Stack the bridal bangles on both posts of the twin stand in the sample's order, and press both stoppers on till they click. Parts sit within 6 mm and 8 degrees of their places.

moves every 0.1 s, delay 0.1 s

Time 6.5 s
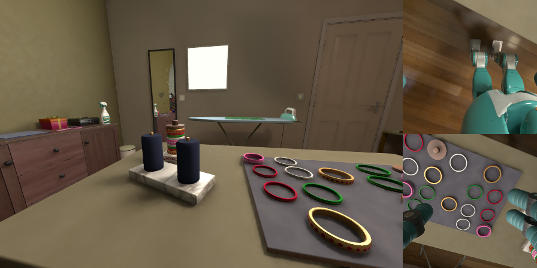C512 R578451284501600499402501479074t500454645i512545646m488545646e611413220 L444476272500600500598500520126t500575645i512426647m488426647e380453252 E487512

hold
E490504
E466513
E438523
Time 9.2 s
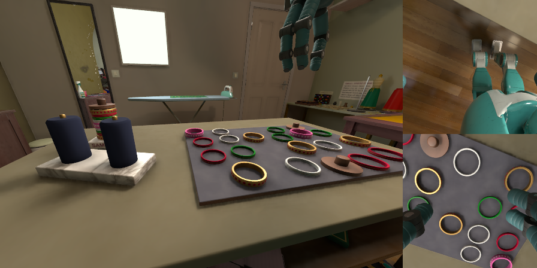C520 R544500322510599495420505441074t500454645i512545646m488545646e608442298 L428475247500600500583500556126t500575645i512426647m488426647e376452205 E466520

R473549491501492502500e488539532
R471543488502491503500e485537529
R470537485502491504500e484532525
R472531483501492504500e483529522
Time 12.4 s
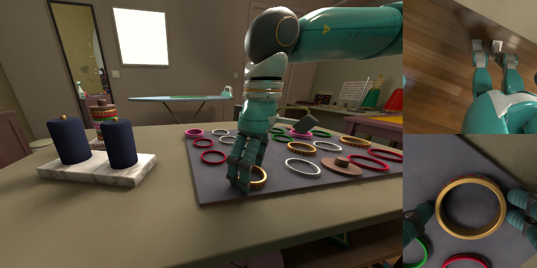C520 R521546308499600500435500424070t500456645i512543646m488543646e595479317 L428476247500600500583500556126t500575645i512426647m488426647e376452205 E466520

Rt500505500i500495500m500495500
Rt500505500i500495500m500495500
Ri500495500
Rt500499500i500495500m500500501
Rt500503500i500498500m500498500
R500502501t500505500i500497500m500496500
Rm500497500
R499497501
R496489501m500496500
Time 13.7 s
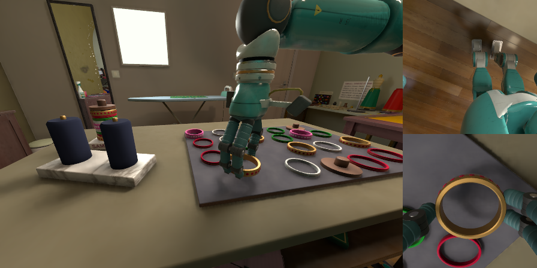C520 R513536309500600500435500424064t500459646i512540647m488540647e585480323 L428476247500600500583500556126t500575645i512426647m488426647e376452205 E466520

R456471506499500500500
R455473506
R453474506e450488512
R452477505e453477509
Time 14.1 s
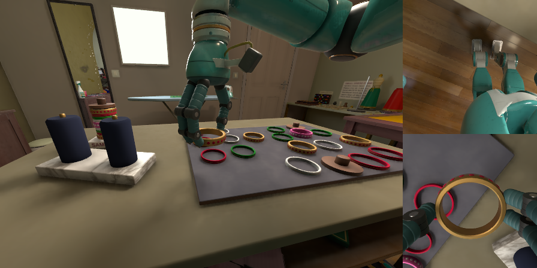C520 R494522311500600499435499424064t500459646i512540647m488540647e563478330 L428475247500600500583500556126t500575645i512426647m488426647e376452205 E466520

R451478506e454476505
R451480506e454478501
R451482507e455479498
R450484507e454485495
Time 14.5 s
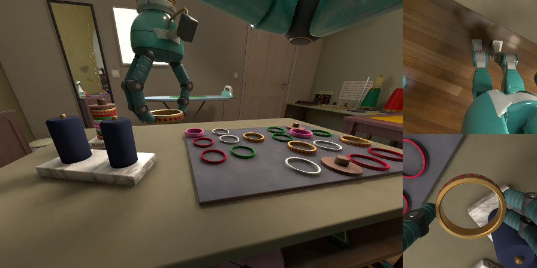C520 R473514314501600500435500424064t500459646i512540647m488540647e542468331 L428475247500600500583500556126t500575645i512426647m488426647e376452205 E466520

R449487506500500501500e453491492
R448489506
R448492507
R447495507
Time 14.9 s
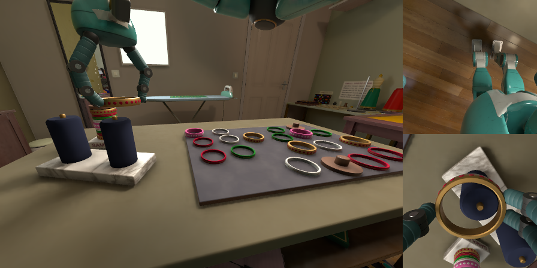C520 R451508317501600499435500424064t500459646i512540647m488540647e521464326 L428475247500600500583500556126t500575645i512426647m488426647e376452205 E466520

R447500507
R449505507
R457508506
R468508505
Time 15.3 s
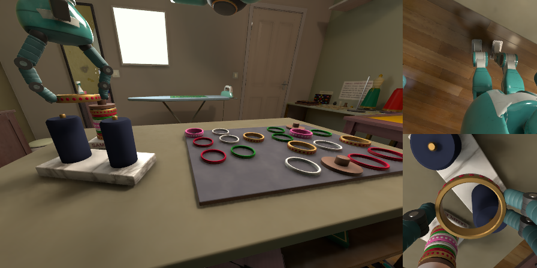C520 R429509319501600499435500424064t500459646i512540647m488540647e501463314 L428475247500600500583500556126t500575645i512426647m488426647e376452205 E466520

R481506504
R492503502
hold
R500501500500500501500
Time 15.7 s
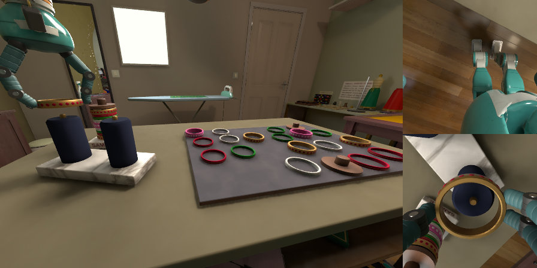C520 R422511320501600500435501424064t500459646i512540647m488540647e495463310 L428475247500600500583500556126t500575645i512426647m488426647e376452205 E466520

hold
hold
hold
R498507501
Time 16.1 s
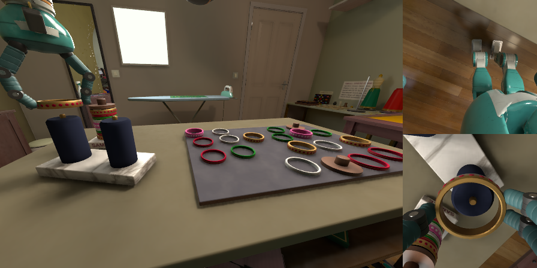C520 R422511320500600500435500424064t500459646i512540647m488540647e496463310 L428475247500600500583500556126t500575645i512426647m488426647e376452205 E466520

R495515501
R496518501
R499517500
R500523500
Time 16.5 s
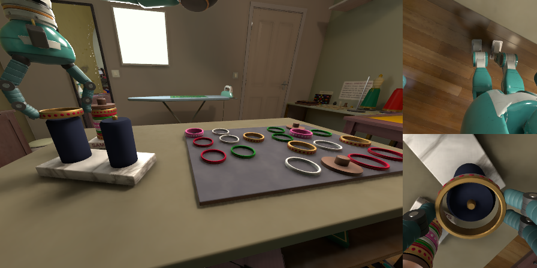C520 R421518320500600500435500424064t500459646i512540647m488540647e495466310 L428475247500600500583500556126t500575645i512426647m488426647e376452205 E466520

R500531500
R500538500
R500541500500501500500
R500536500
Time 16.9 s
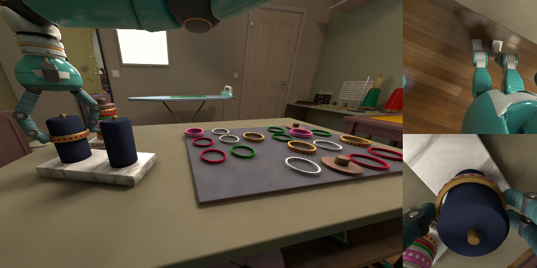C520 R421533320500600500435500424064t500459646i512540647m488540647e495475310 L428475247500600500583500556126t500575645i512426647m488426647e376452205 E466520

R500526500
R500513500
R500505500
hold
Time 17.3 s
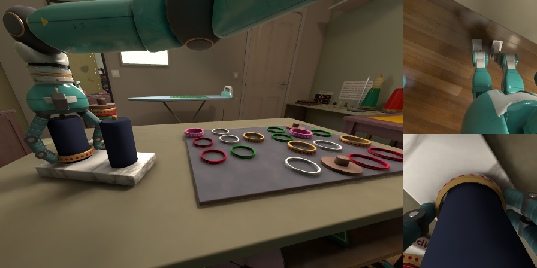C520 R420540320500600500435500424064t500459646i512540647m488540647e495478309 L428475247500600500583500556126t500575645i512426647m488426647e376452205 E466520

hold
Rt500504500i500497500m500497500
Rt500501500i500499500m500499500
Rt500499500i500501500m500501500
Rt500498500i500502500m500502500
Ri500502500m500502500
Rt500499500
R500499500
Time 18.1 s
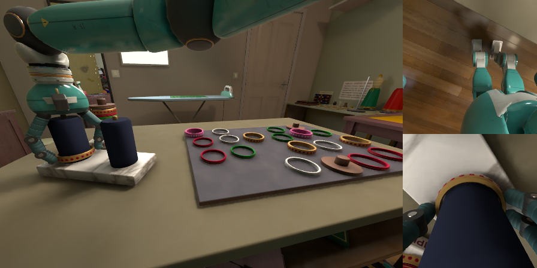C520 R420540320500600500435500424068t500457646i512542647m488542647e495478310 L428475247500600500583500556126t500575645i512426647m488426647e376452205 E466520

Ri500501500m500501500
hold
R500499500
R500497500
R500490500
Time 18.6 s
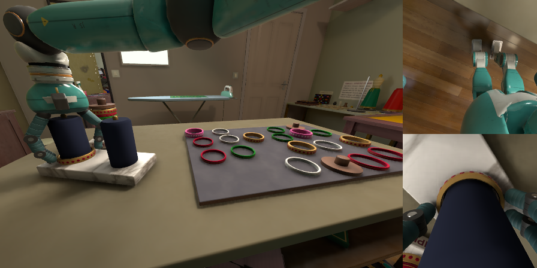C520 R421539320500600500435500424069t500456646i512542647m488543647e495478310 L428475247500600500583500556126t500575645i512426647m488426647e376452205 E466520

R500480500
R500466500
R500455500
R501449500
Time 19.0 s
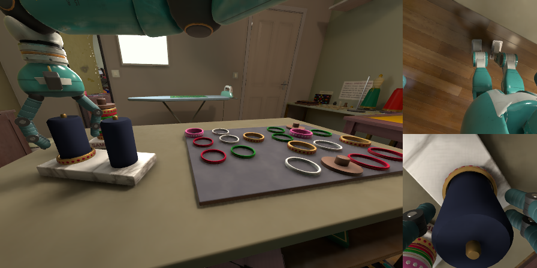C520 R421526321500600500435500424069t500456646i512542647m488543647e495471310 L428475247500600500583500556126t500575645i512426647m488426647e376452205 E466520

R504450501
R513454504500499500500
R523462509
R536476514
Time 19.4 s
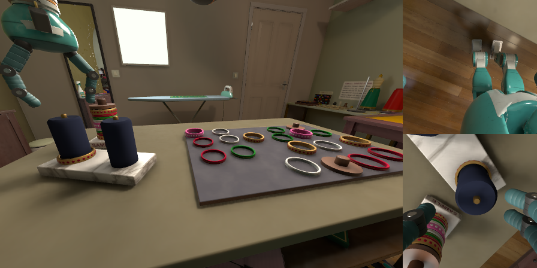C520 R426506323500600500435500424069t500456646i512542647m488543647e500461314 L428475247500600500583500556126t500575645i512426647m488426647e376452205 E466520

R545492517
R548505519
R547512518
R546517517
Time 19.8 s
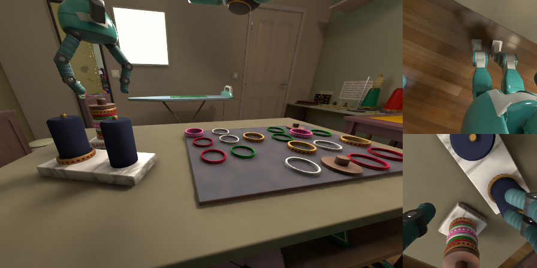C520 R445507330499600500435500424069t500456646i512542647m488543647e520462325 L428475247500600500583500556126t500575645i512426647m488426647e376452205 E466520

R545520517
R544522518
R544524518
R543524517
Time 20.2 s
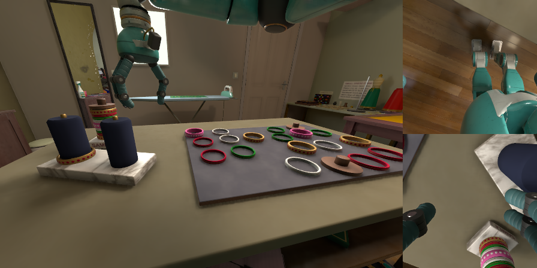C520 R465516338500600500435499424069t500456646i512542647m488543647e540467331 L428475247500600500583500556126t500575645i512426647m488426647e376452205 E466520

R543525516501500500500
R542525516
R542525517
R541524517
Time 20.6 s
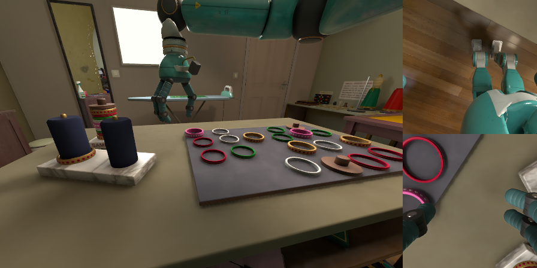C520 R483527345499600500435500424069t500456646i512542647m488543647e558471331 L428475247500600500583500556126t500575645i512426647m488426647e376452205 E466520

R539523515500501499500
R531518512
R521512508500500500500
R510506504
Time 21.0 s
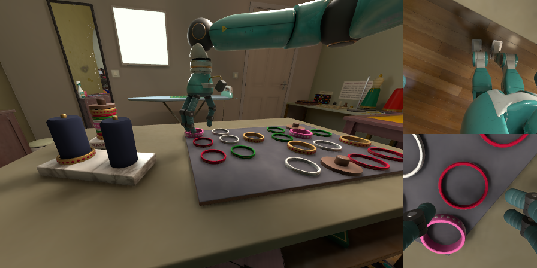C520 R497535350500600500435500424069t500456646i512542647m488543647e569473329 L428475247500600500583500556126t500575645i512426647m488426647e376452205 E466520

hold
hold
R500500500
R500501500
R500509500
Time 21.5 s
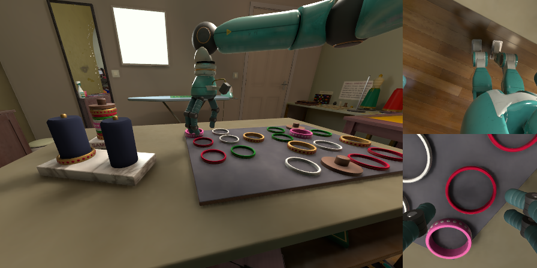C520 R498535351500600500435500424069t500456646i512542647m488543647e570473329 L428475247500600500583500556126t500575645i512426647m488426647e376452205 E466520

R499517500
R499521501
R500521501
R500517500
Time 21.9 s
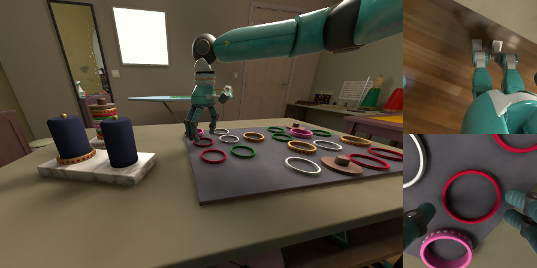C520 R497543351500600500435500424069t500456646i512542647m488543647e570477329 L428475247500600500583500556126t500575645i512426647m488426647e376452205 E466520

R500512500
R500507500
hold
hold
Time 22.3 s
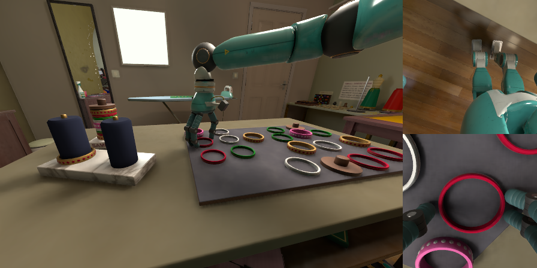C520 R497546351500600501435500424069t500456645i512542647m488543647e569478329 L428475247500600500583500556126t500575645i512426647m488426647e376452205 E466520

R500503500
R500502500
Ri500501500
R500501500500500500500
hold
hold
Rt500505500i500495500m500495500
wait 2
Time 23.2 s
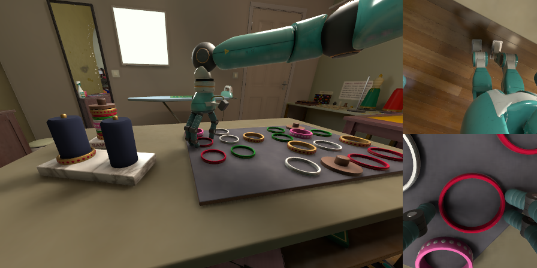C520 R497546351500600501435500424065t500458646i512540647m488541647e569478329 L428475247500600500583500556126t500575645i512426647m488426647e376452205 E466520

Rt500505500i500495500m500495500
Rt500505500i500495500m500495500
Rt500501500i500499500m500495500
Rm500499500
Rt500502500i500499500
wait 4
R500500499
hold
R500499500
R500498500
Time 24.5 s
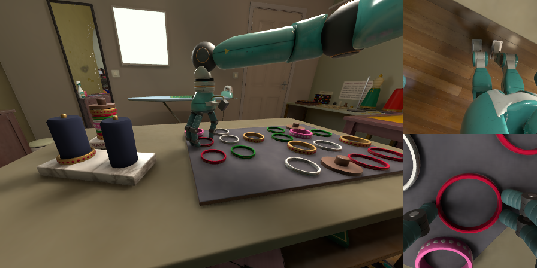C520 R497546351500600500435500424062t500459646i512539647m488538647e569478329 L428475247500600500583500556126t500575645i512426647m488426647e376452205 E466520

R500492500
R499484500
R496473498
R491461496
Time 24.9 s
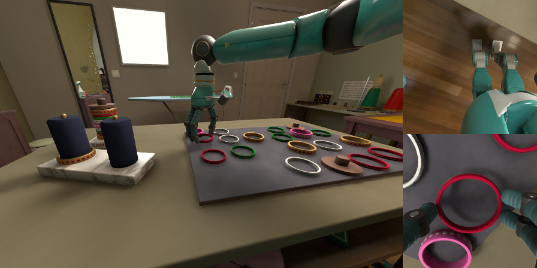C520 R497539350500600500435500424062t500459646i512539647m488538647e569475329 L428475247500600500583500556126t500575645i512426647m488426647e376452205 E466520

R483454493
R475456490
R467462487
R461468485499500500500
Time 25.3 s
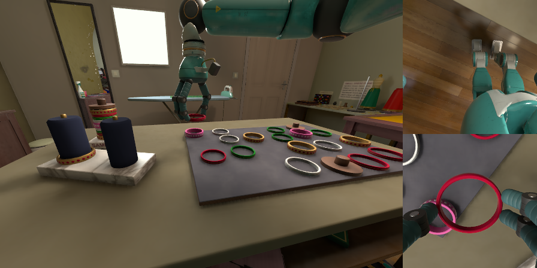C520 R486520347500600501435500424062t500459646i512539647m488538647e560469331 L428475247500600500583500556126t500575645i512426647m488426647e376452205 E466520

R457474483
R454480482
R452486481
R451489481
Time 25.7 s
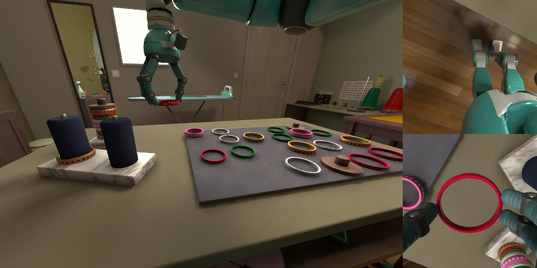C520 R467511339500600500435500424062t500459646i512539647m488538647e541466331 L428475247500600500583500556126t500575645i512426647m488426647e376452205 E466520

R451493481
R450496480
R450499480
R450500481
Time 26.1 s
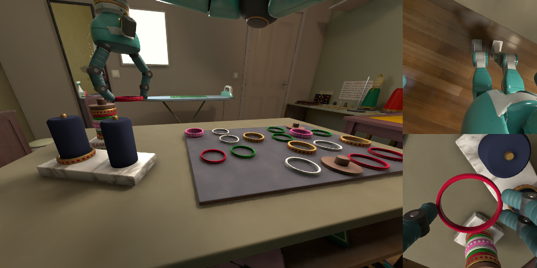C520 R445509330500600500434500424062t500459646i512539647m488538647e519464325 L428475247500600500583500556126t500575645i512426647m488426647e376452205 E466520

R450503481
R451505481
R458507484
R469507489500500501500
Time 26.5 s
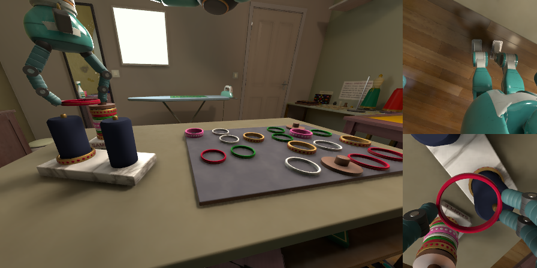C520 R425511322500600500435501424062t500459646i512539647m488538647e499463313 L428475247500600500583500556126t500575645i512426647m488426647e376452205 E466520

R483506494
R493502498
hold
R500500500
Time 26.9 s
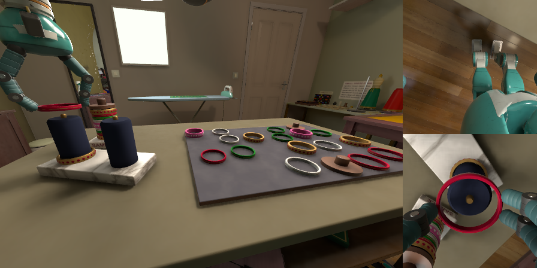C520 R421512320500600500435500424062t500459646i512539647m488538647e494464309 L428475247500600500583500556126t500575645i512426647m488426647e376452205 E466520

hold
R500503501
R499507501
R499512501
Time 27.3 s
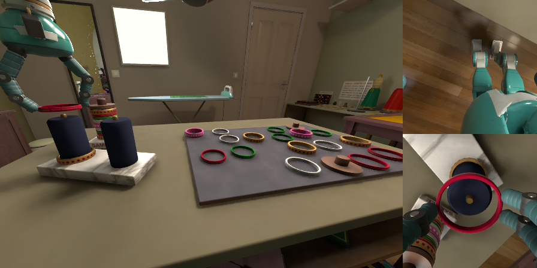C520 R420513321500600500435500424062t500459646i512539647m488538647e495464309 L428475247500600500583500556126t500575645i512426647m488426647e376452205 E466520

R500514501
R500518500
R500524500
R500532500
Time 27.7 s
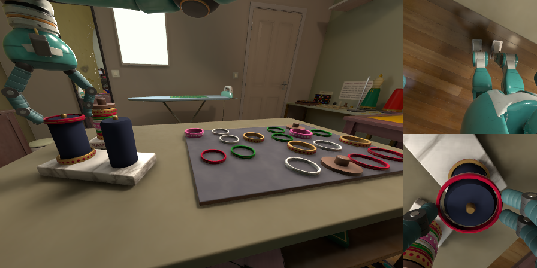C520 R420521321500600500435500424062t500459646i512539647m488538647e495469310 L428475247500600500583500556126t500575645i512426647m488426647e376452205 E466520

R500538500
R500537500
R500529500
R500518500
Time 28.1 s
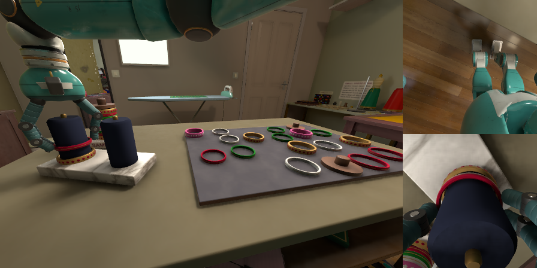C520 R420536321500600500435500424062t500459646i512539647m488538647e495476310 L428475247500600500583500556126t500575645i512426647m488426647e376452205 E466520

R500507500
hold
R500500500
hold
Rt500501500i500499500
R500499500t500501500i500499500m500499500
Rt500498500i500502500m500502500
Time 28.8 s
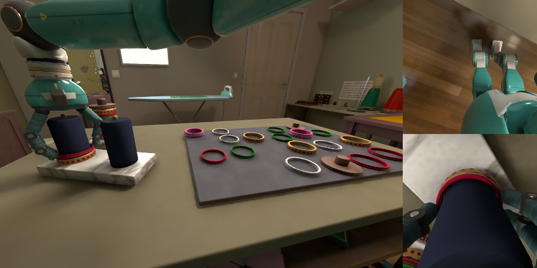C520 R420538321500600500435500424062t500459646i512539647m488538647e495478310 L428475247500600500583500556126t500575645i512426647m488426647e376452205 E466520

Rt500497500i500503500m500503500
Rt500496500i500504500m500504500
Rt500498500m500504500
hold
hold
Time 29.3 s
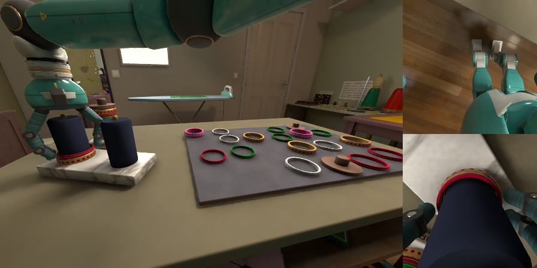C520 R420538321500600500435500424070t500456646i512542647m488542647e495477310 L428475247500600500583500556126t500575645i512426647m488426647e376452205 E466520

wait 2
R500499500
hold
R500493500
R500485500
R500472500
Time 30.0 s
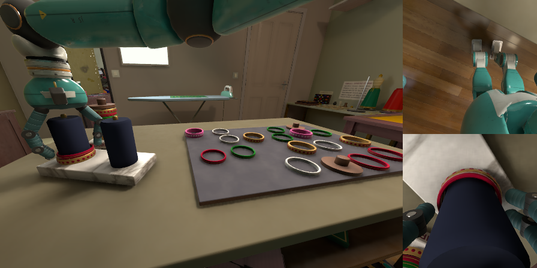C520 R420536321500600500435500424070t500456646i512542647m488543647e495476310 L428475247500600500583500556126t500575645i512426647m488426647e376452205 E466520

R500459500500499499500
R503452500500498500500
R508453500500497500500
R521462503500497500500
